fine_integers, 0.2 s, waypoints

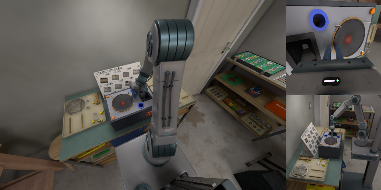R 430 -11 1039, 0 42 -91, 2 91 42, 14. Base. Camera -7 118 1599, 58 -27 -77, -42 -91 0
42971,-1095,103852,-346,-30659,-6795,1408,0,0,0

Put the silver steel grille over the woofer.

42971,-1095,104852,-341,-30677,-6854,1505,2,0,7
